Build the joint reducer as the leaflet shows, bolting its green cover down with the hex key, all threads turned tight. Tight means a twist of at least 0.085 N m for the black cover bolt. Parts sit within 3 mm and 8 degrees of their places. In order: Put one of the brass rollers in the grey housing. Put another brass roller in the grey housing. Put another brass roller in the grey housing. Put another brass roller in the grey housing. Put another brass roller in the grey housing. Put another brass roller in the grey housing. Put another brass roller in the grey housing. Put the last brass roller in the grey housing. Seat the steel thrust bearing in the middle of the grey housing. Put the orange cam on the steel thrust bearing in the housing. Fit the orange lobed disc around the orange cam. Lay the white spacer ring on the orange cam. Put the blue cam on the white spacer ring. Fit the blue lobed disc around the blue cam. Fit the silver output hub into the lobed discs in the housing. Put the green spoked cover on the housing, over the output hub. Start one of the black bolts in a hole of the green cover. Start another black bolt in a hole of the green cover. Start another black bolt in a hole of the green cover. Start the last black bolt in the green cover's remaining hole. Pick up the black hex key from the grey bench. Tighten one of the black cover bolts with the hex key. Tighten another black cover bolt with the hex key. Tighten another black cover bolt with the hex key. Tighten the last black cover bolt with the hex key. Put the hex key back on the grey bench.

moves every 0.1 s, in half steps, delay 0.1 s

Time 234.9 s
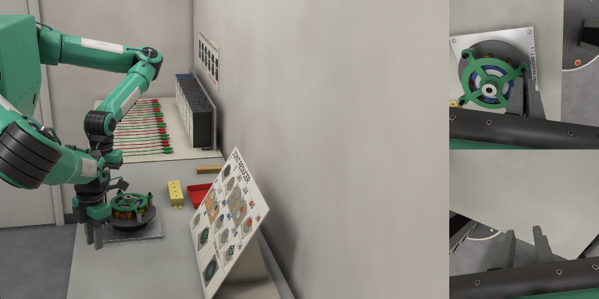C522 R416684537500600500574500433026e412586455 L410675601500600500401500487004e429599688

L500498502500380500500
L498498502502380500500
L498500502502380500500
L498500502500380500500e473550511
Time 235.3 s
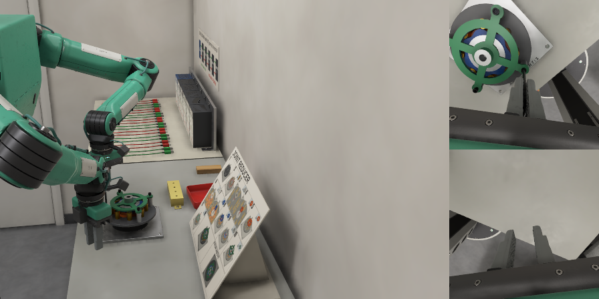C522 R416684537500600500574500433026e412586455 L410675601500600500438500422004e425607691

L498498502500380500500
L498498502500382500500e479534506
L496500502502380500500
L498500502502388498500e476538503
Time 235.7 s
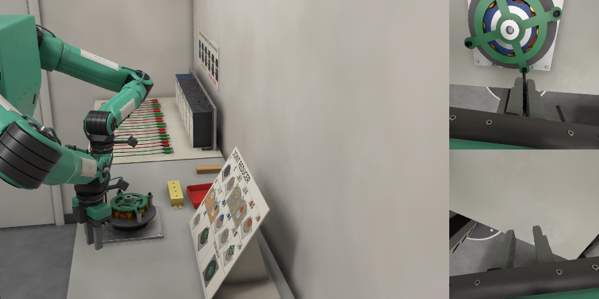C522 R416684537500600500574500433026e412586455 L410675601500600500521500402004e419617693

L496502502500430500500
L498502502500474500500
L498504500
L498504500
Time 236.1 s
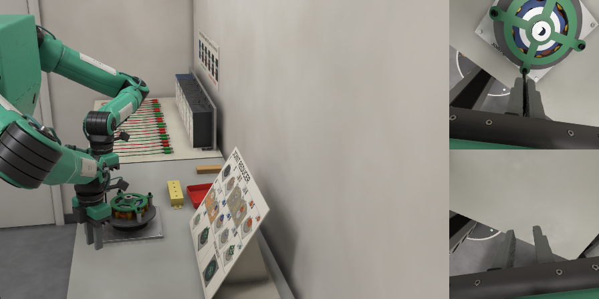C522 R416684537500600500574500433026e412586455 L410676601500600500569500427004e416623693

L498504500
L496506502
L496504502
hold
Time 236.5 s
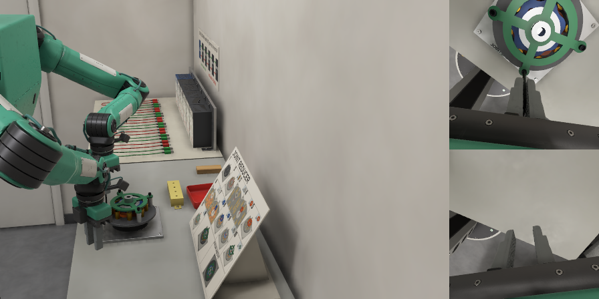C522 R416684537500600500574500433026e412586455 L410677601500600500568500427004e415623693

hold
L496500502500548500500
L498500502500598500500
L498500500500620500500e535444492
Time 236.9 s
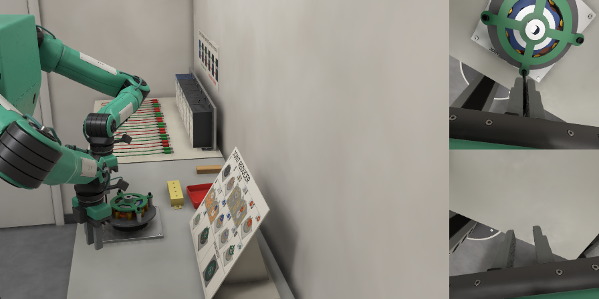C522 R416684537500600500574500433026e412586455 L410677601501600500539500408004e418619693

L498500500500620500500
L496500500500620500500
L496500500500618500500e529448487
L496500500500618500500
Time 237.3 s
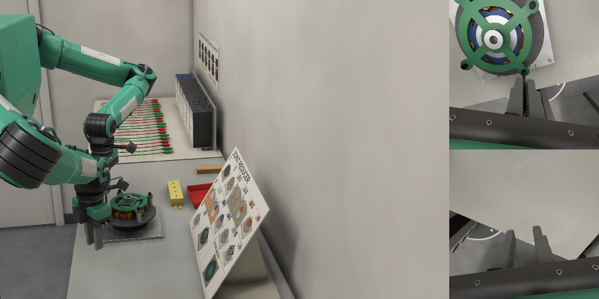C522 R416684537500600500574500433026e412586455 L410677601501600500464500407004e423611691

L496500500500620500500
L496500500500620500500e524448483
L496500502500620500500
L496500502500620502500
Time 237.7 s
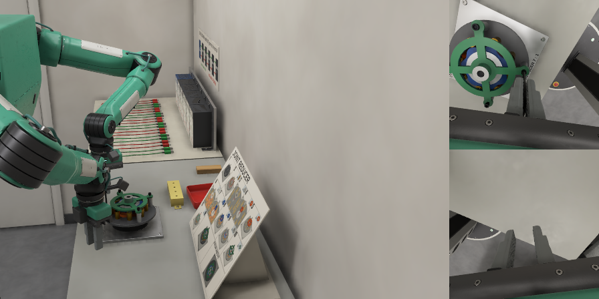C522 R416684537500600500574500433026e412586455 L410677600501600500402501479004e430597687

L496500502500620502500e519446476
L496500502500620500500
L496500502500620500500
L496500502500620500500
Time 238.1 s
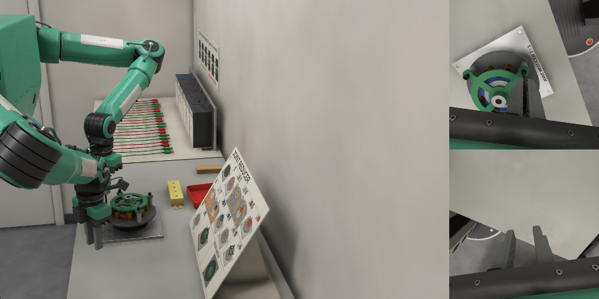C522 R416684537500600500574500433026e412586455 L410677601501600500422501562004e434586682

L496502502500620502500e513452468
L496500502500620500500
L496500502500620500500e510448465
L496500502500620500500
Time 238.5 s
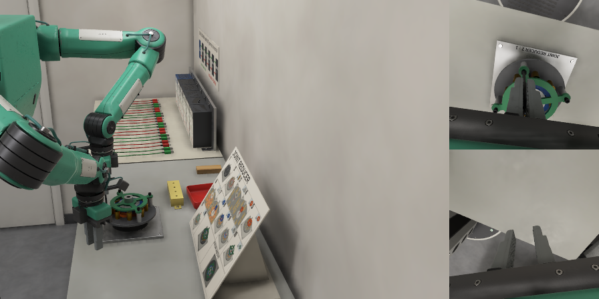C522 R416684537500600500574500433026e412586455 L410677601501600500499500600004e436575675

L496502502500620500500
L496502504500618500500
L496502504500620500500e503468473
L496502504502620500500e502480482
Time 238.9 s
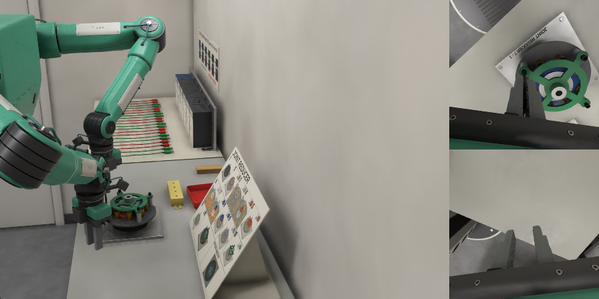C522 R416684537500600500574500433026e412586455 L410677601501600499576500565004e437566669

L496500502502612500500
L496494502500572502500
L496486502500520502500
L496488502500456500500
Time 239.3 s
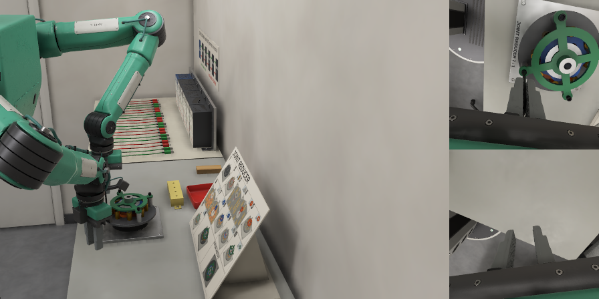C522 R416684537500600500574500433026e412586455 L410677601500600500599500517004e437562665

L496494502502406500500
L496498500500384500500
L500498500500380500500
L500500500500382500500e493546531
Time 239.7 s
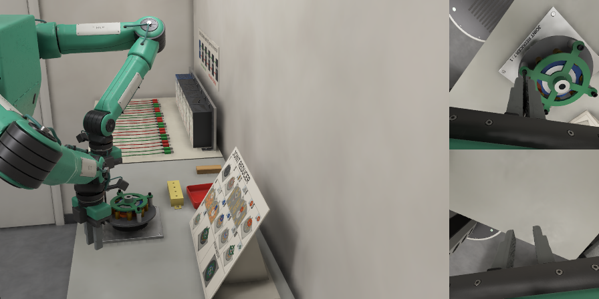C522 R416684537500600500574500433026e412586455 L409676601500600500558500581004e437571673

L498500500500380500500
L496498500500378498500
L496498500500380498500
L498500500500382500500e489546527
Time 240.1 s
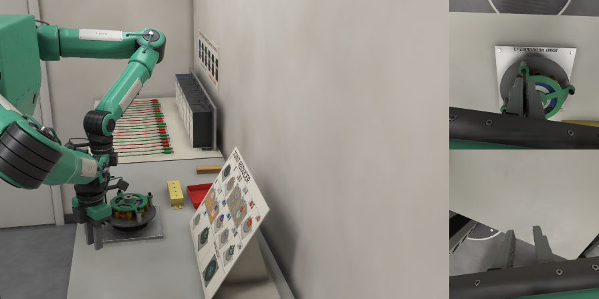C522 R416684537500600500574500433026e412586455 L409676601500600500485500599004e435578678

L500500500500380500500
L500500500500380500500
L498500502500380500500e485546524
L498498502500380500500
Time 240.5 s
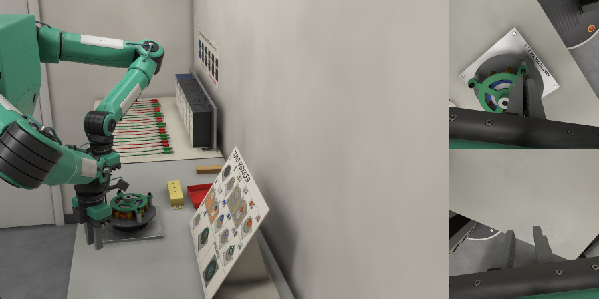C522 R416684537500600500574500433026e412586455 L409676600500600500409500541004e432591685

L500498502502380498500
L498500502502380500500
L498500500500382500500
L500498502500382498500e478546517
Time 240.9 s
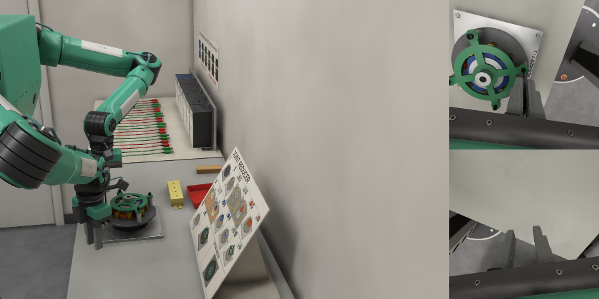C522 R416684537500600500574500433026e412586455 L410676600500600500406500465004e429599688

L498498502500380498500
L498498502500380500500
L498500504500382500500e473548511
L498500504502382500500e477542507
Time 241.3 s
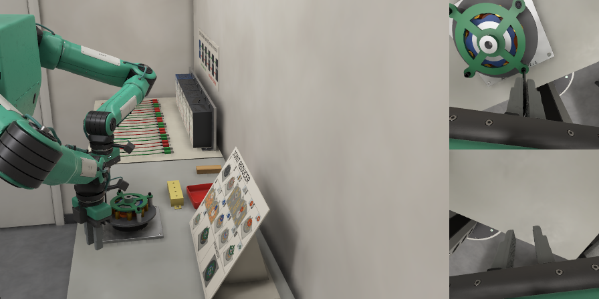C522 R416684537500600500574500433026e412586455 L410676601500600500478500403004e422613692

L496500502502380500500e480534504
L498498502500380500500
L498498502500388498500e474540505
L496502502500430500500
